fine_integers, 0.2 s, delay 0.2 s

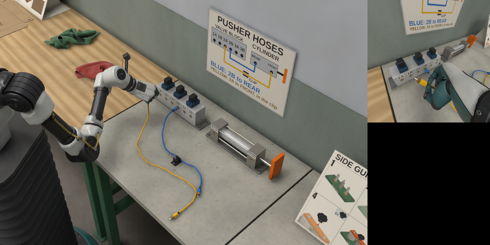R 481 -419 135, 47 6 -88, 6 -100 -4, 0, tips 18 38 106, 19 53 108, 7 45 63, -10 43 56, -22 42 51. Base. Camera -916 -917 1361, 71 18 -68, 24 -97 0
48114,-41921,13533,-29962,-831,-7493,0,1750,3771,10598,1897,5278,10783,663,4470,6255,-1017,4275,5582,-2180,4154,5121,0,0,0

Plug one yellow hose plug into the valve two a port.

47256,-44410,7339,-32174,6635,-5678,0,2176,6328,8689,2497,2877,8782,663,4475,6254,-1071,4234,5604,-2132,4127,5187,1,-6,1
